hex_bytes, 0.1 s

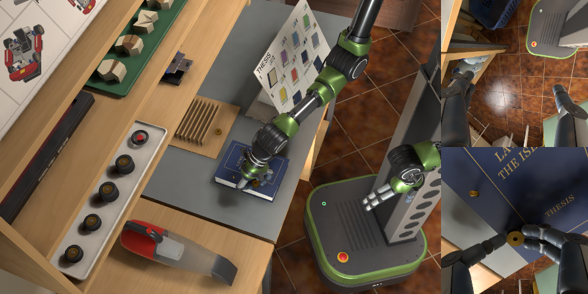R 8 1435 778, 2 100 1, 85 -2 52, 23, tips 0 -20 129, 12 19 131, -12 20 130. L 412 1367 668, -27 96 -6, 94 28 22, 126, tips 0 75 145, 12 -74 147, -12 -74 147. Base. Camera 1485, -6 84 55, 100 8 0

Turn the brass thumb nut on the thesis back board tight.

7FF7FA7FD8017FE868E138007EB8018007EE8008007EE800800800800800800800000800800800800800800800800800800800800
